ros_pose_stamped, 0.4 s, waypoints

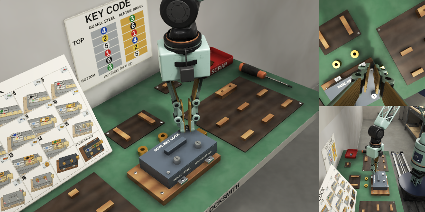R 821 73 80, 0 0 -100, -93 -36 0, 13. Base. Camera 619 887 750, 26 -77 -59, -96 -26 -8
pose: {position: {x: 0.8206, y: 0.0732, z: 0.0795}, orientation: {x: -0.823, y: 0.567, z: 0.000, w: 0.000}}
gripper: {position: 0.0128}
base: {forward: 0.0000, left: 0.0000, turn_left: 0.000}

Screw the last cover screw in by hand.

pose: {position: {x: 0.8129, y: 0.0839, z: 0.0796}, orientation: {x: -0.825, y: 0.566, z: 0.000, w: 0.000}}
base: {forward: -0.0001, left: 0.0001, turn_left: 0.000}
